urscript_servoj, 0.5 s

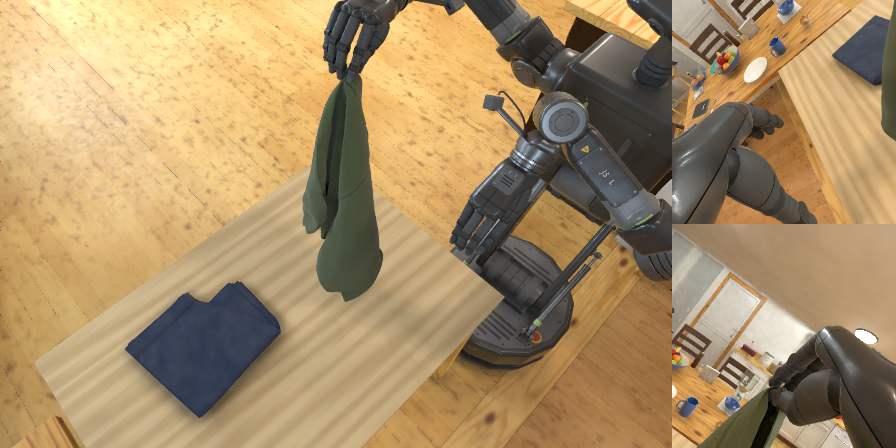R joints -19 129 44 87 101 -22 25, 578 -300 1453, 74 20 -64, 62 17 77, 0, tips 16 37 124, 22 51 126, 4 47 126, -12 47 122, -27 49 110. L joints 102 4 -60 80 57 -110 64, 502 -42 1234, 0 0 -100, -100 0 0, 96, tips 15 12 123, 21 -106 124, 4 -106 125, -13 -107 122, -28 -104 102. Torso joints 321. Base. Camera 1005 124 1965, -36 -39 -85, -72 69 -1
servoj([-0.3298, 2.2457, 0.7731, 1.5186, 1.7590, -0.3867, 0.4281]) # right
rq_move(255) # right
set_thumb([0.016, 0.037, 0.124]) # right
set_index([0.022, 0.051, 0.126]) # right
set_middle([0.004, 0.047, 0.126]) # right
set_ring([-0.012, 0.047, 0.122]) # right
set_little([-0.027, 0.049, 0.110]) # right
servoj([1.7752, 0.0637, -1.0523, 1.4018, 0.9974, -1.9150, 1.1138]) # left
rq_move(0) # left
set_thumb([0.015, 0.012, 0.123]) # left
set_index([0.021, -0.106, 0.124]) # left
set_middle([0.004, -0.106, 0.125]) # left
set_ring([-0.013, -0.107, 0.122]) # left
set_little([-0.028, -0.104, 0.102]) # left
set_torso([0.321])
set_base([0.000, 0.000, 0.0000])

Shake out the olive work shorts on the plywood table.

servoj([-0.3295, 2.2459, 0.7741, 1.5180, 1.7600, -0.3876, 0.4274]) # right
set_thumb([0.021, 0.078, 0.100]) # right
set_index([0.017, 0.024, 0.111]) # right
set_middle([0.005, 0.034, 0.118]) # right
set_little([-0.027, 0.050, 0.110]) # right
